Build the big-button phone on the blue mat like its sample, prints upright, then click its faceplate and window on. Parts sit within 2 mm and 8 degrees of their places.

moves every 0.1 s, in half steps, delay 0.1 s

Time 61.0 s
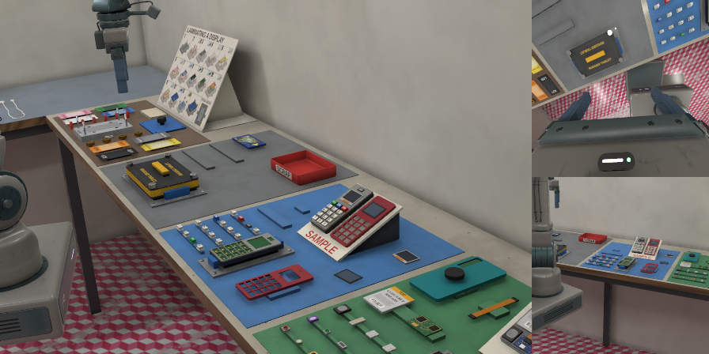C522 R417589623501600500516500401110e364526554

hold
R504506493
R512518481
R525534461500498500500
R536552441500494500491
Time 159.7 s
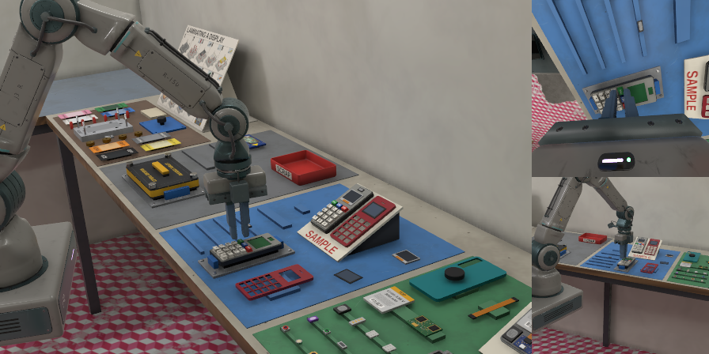C522 R478649552500600500598500520015e409538551

R504498538500534500500
R504498538500536500500
R506500538500538500500
R506500538500538500500
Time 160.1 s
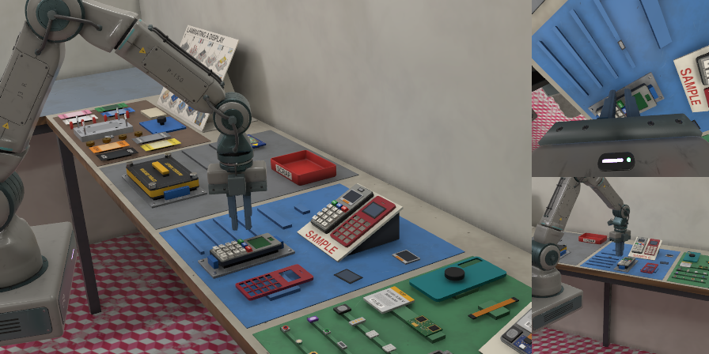C522 R479649559500600500600500496015e409538554

R504500538500538500504
R503500536500538500500
R505502534500538500504
R504504532500538500500
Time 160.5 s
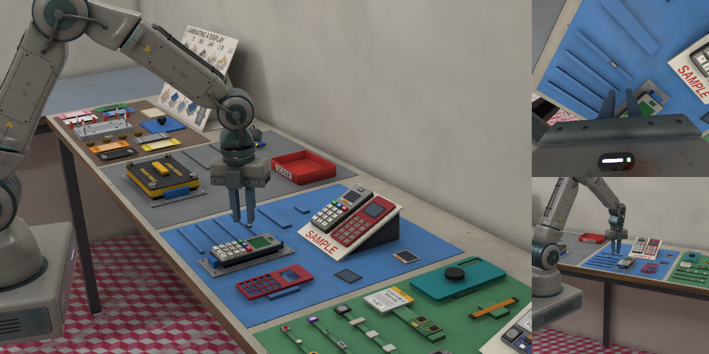C522 R480649567500600500595500468020e410539559

R504504530500538500500
R503504526500538500500
R502506524500538500503
R504508522500536500500
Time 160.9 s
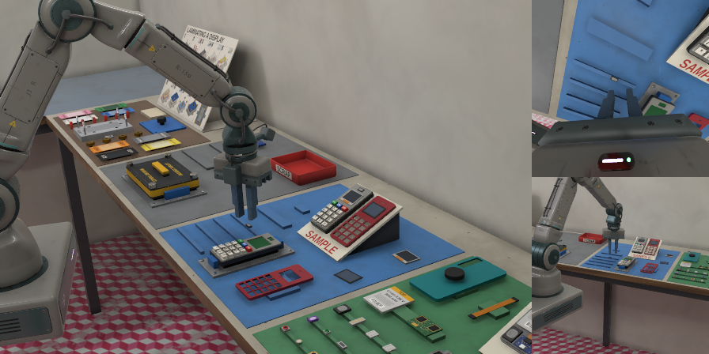C522 R481650573500600500581500442024e410540564

R503508520500534500500
R502510514500534498500
R501512512500534498500
R500512508500532500500
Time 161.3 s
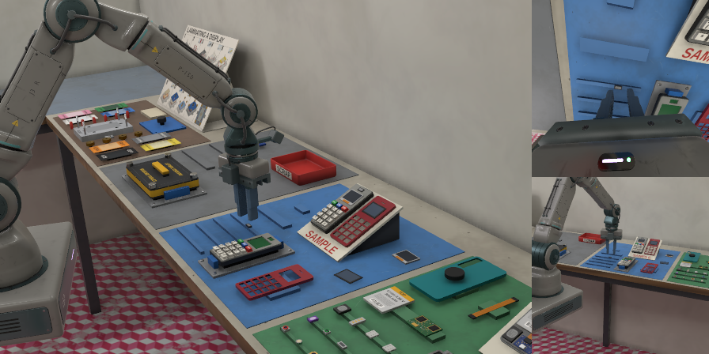C522 R481653577501600499561499421023e411542568

R501510506500528500500
R501508504500522500500
R500506502500516500500
R500506500
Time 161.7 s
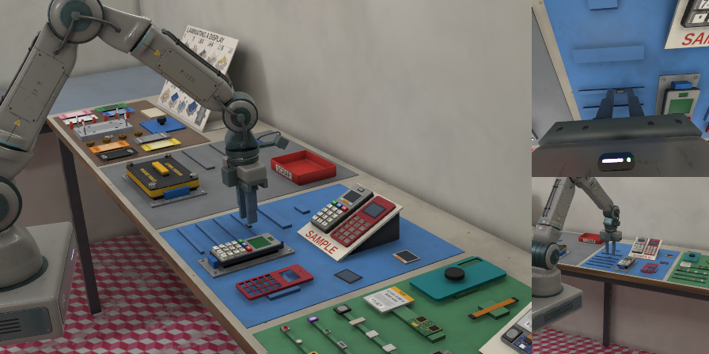C522 R482654578500600499547499412023e412543570

hold
hold
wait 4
R500508500
R500516500
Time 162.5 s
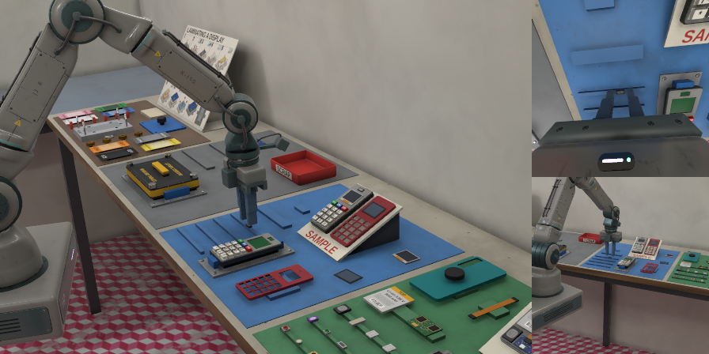C522 R482655578500600499545499411023e412543570

R500514500
R500508500
hold
hold
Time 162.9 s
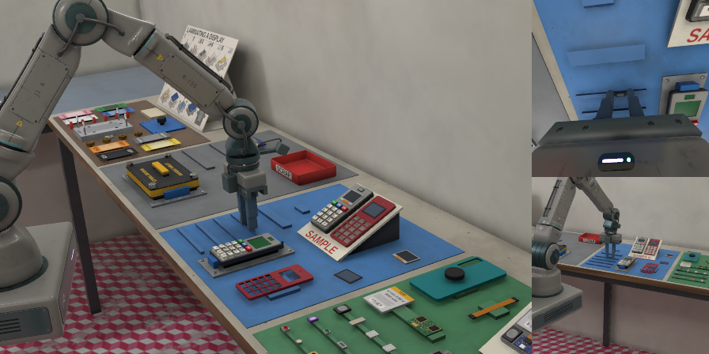C522 R481658578500600499545499411023e414544571

R500500500500500500490
hold
hold
hold
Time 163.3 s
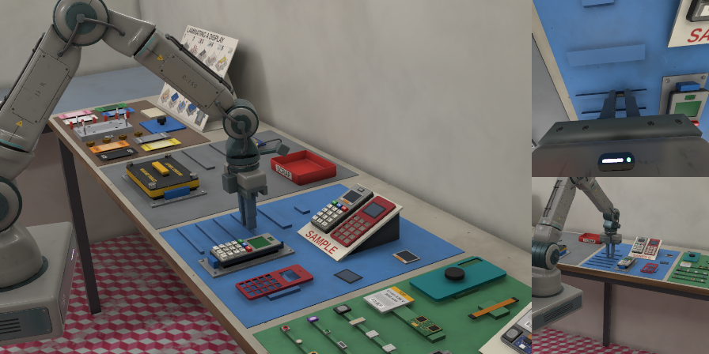C522 R481658579500600499545499411015e414544571

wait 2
R502484493
R506468484
R520466456e496494485
R532474430e509502477
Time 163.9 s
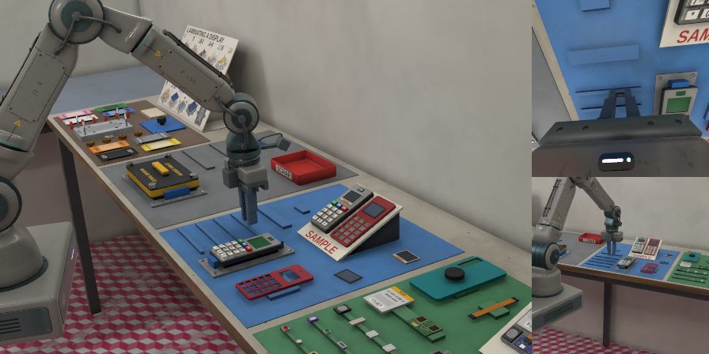C522 R483653576500600499546499411015e413543570

R537486418
R535496421
R531502434
R522504449
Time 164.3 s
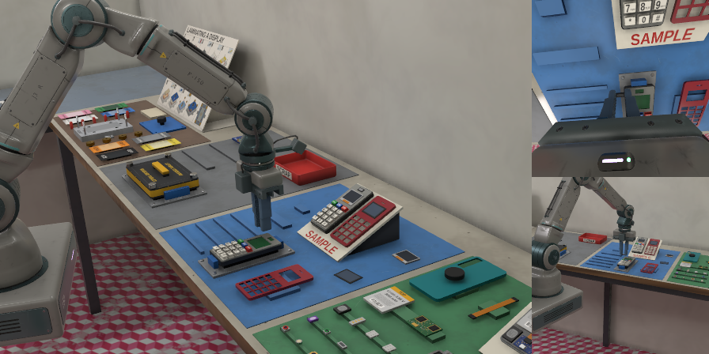C522 R490651559500600500545500411015e416544564

R514506465
R510508481
R504506491
hold
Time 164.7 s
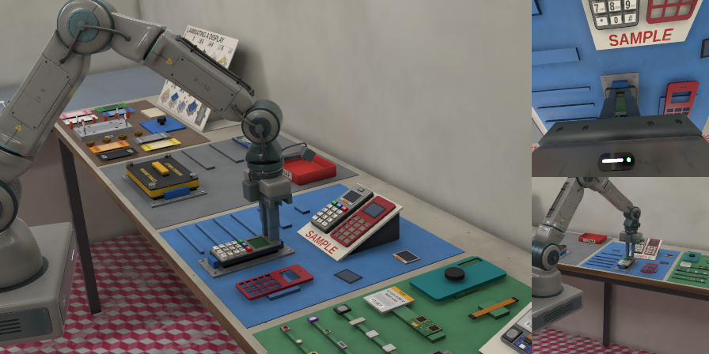C522 R493652552500600499545499411015e420546561

hold
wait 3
R500502500
R500504500
R498506500
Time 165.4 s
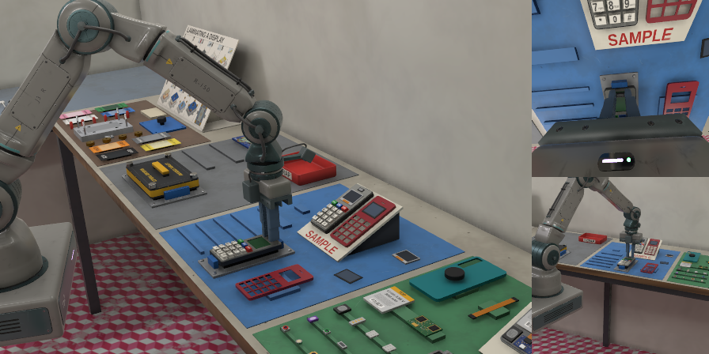C522 R493653552500600499545499411015e420547561

hold
hold
R500502500500500500505
hold
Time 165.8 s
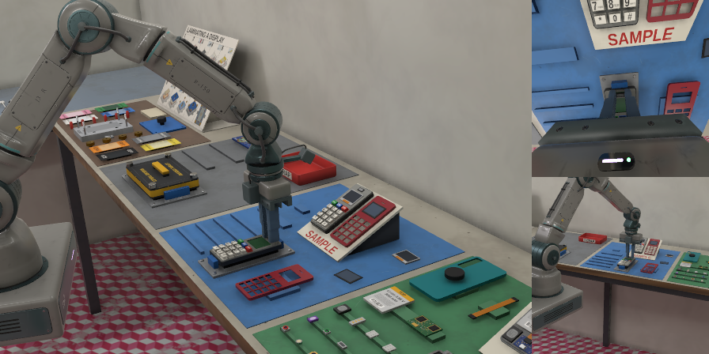C522 R493653552500600499545499411015e420547560

hold
hold
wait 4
R506488499
R517474494500500500503
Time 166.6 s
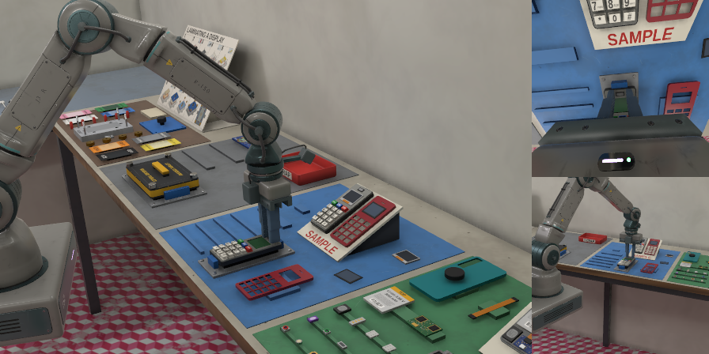C522 R493653552500600499545499411020e420547560

R545470480
R571474469500502500508
R588486463
R591494462500500500509
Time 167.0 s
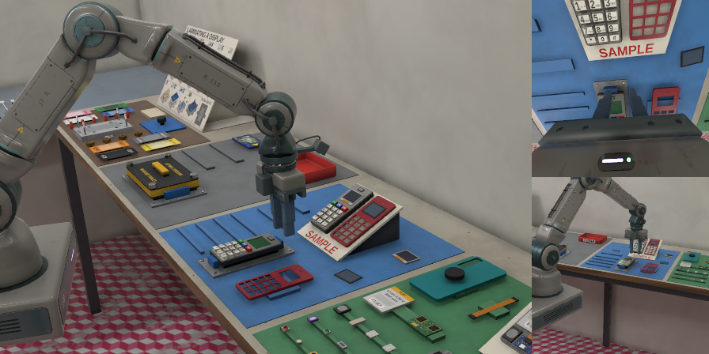C522 R504647547500600499545499410031e427553558

R593500462
R593502460500500500509
R587502461
R578502467501502498503
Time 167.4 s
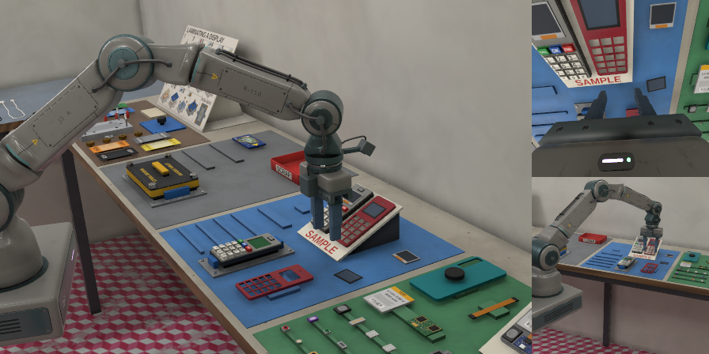C522 R522647540499600499545500411049e439566553

R562502476
R549504481
R534504487
R520506491
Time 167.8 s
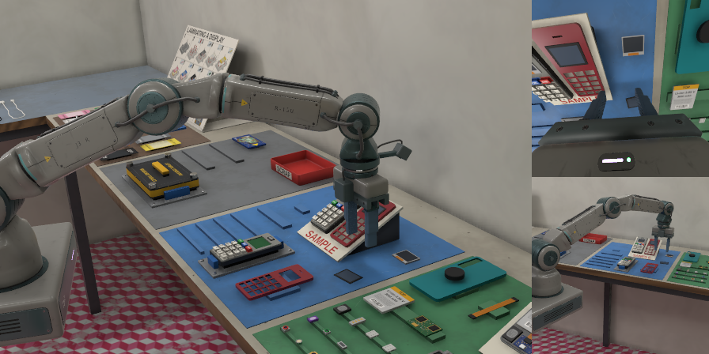C522 R536647534500600500544500410052e449584547

hold
hold
R500500502
hold
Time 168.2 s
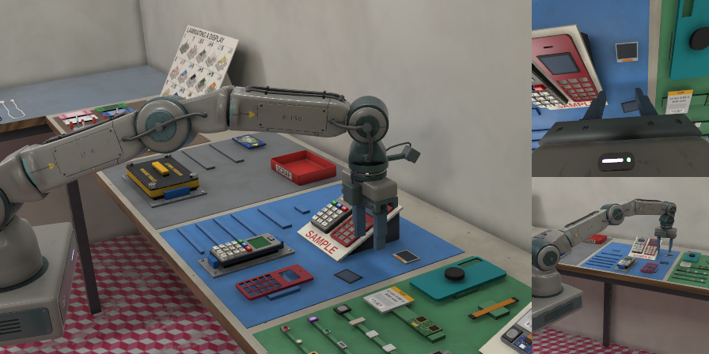C522 R538648533500600500544500410052e451590545

B501500500
B510500500
B525500500
B537500500
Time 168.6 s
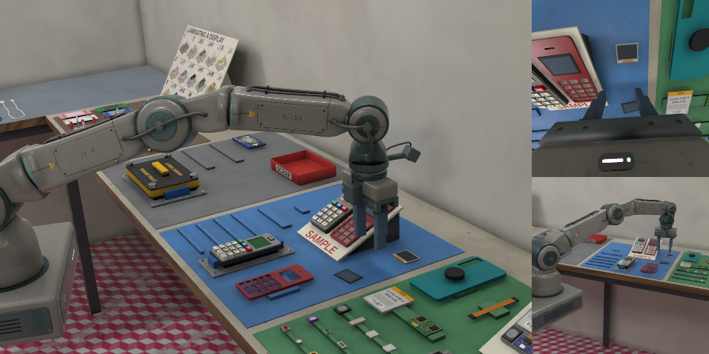C522 R539648533501600500544500410052e453590545

B539500499
B531500499
B516500500
hold
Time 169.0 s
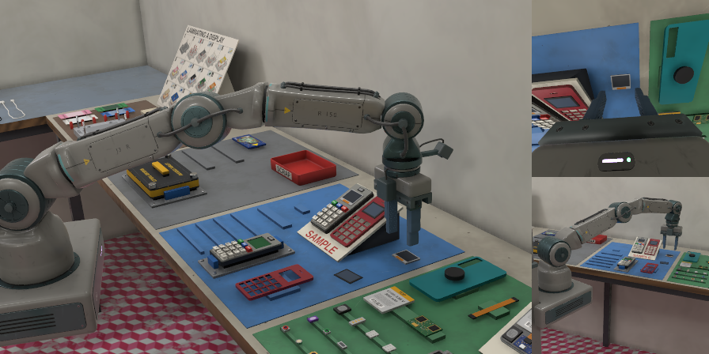C522 R555649535500600500544500410052e468590548

hold
hold
hold
hold
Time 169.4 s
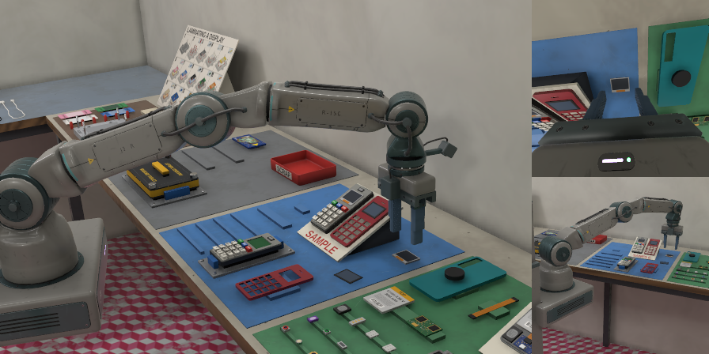C522 R556648536500600500544500410052e468590548

R500514500
R500530502
R499532502
R499522502
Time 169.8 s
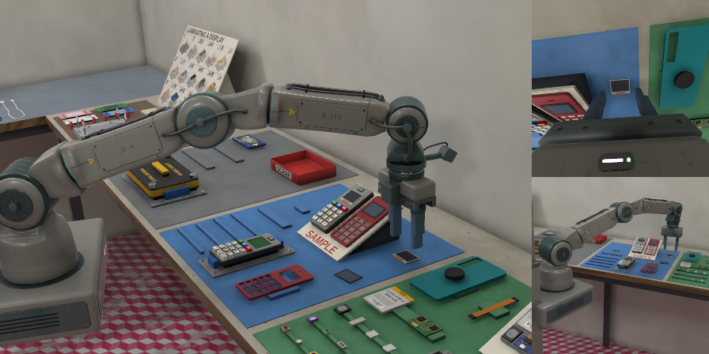C522 R556652536500600500544500410052e469590548

hold
hold
R500500500
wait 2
R501514498
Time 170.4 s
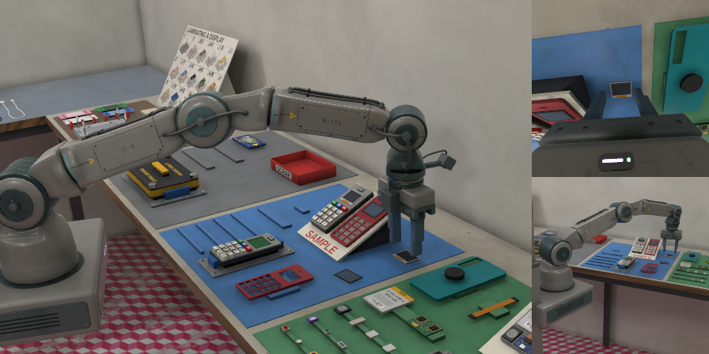C522 R556654536500600500544500410052e469590549

R501526496
R500526498
R500514500
R500506500
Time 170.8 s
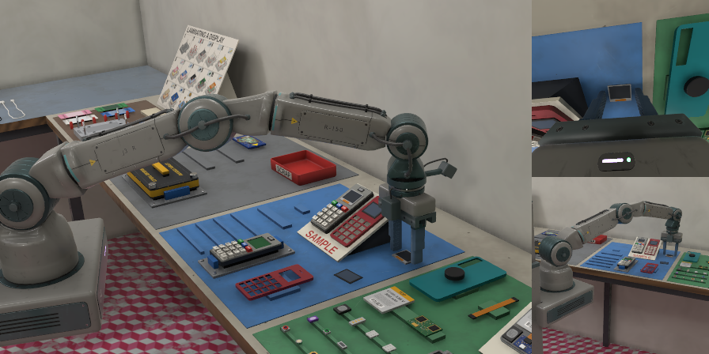C522 R556659536500600500544500410052e469591548

hold
hold
R500500500500500500487
hold
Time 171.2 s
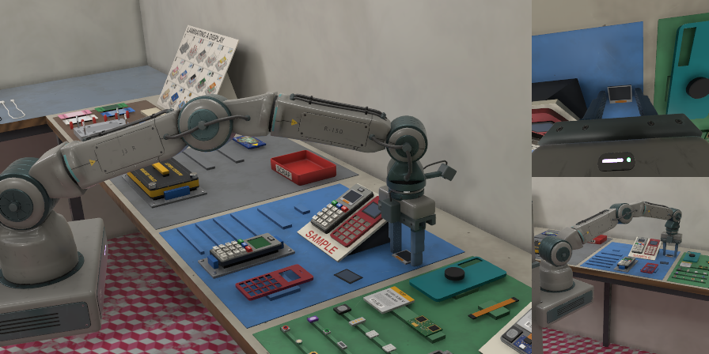C522 R556659536500600500544500410052e469591548

hold
hold
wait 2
R498484500
R492464502
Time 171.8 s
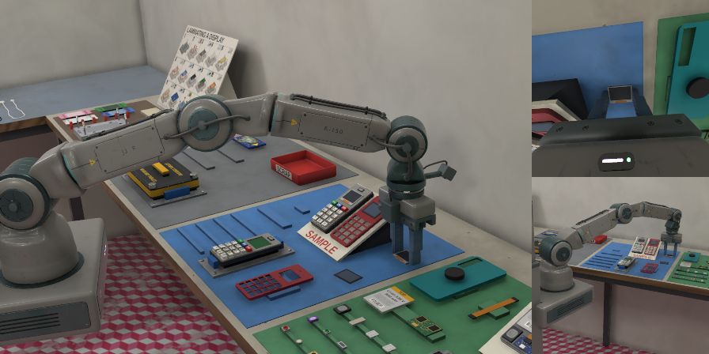C522 R556659536500600500544500410041e469591548

R469446506
R443442511
R419454515
R404476519
